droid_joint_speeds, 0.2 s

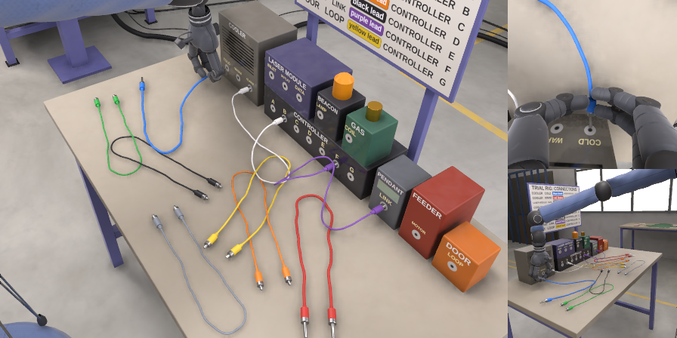R joints 78 9 -101 57 -71 -7 63, 928 -8 41, 7 -2 -100, 25 97 -1, 4, tips 0 -16 159, 15 7 162, -15 14 161. Torso joints 855. Base. Camera 93 -925 874, 53 47 -70, 66 -75 0

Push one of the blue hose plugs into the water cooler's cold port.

[0.00, -0.01, 0.00, -0.06, 0.02, 0.03, -0.06, 1.00, 0.000, 0.000, 0.000, 0.000, 0.000, 0.000, 0.000, 0.000, 0.000, 0.000, 0.000, 0.000, 0.00]
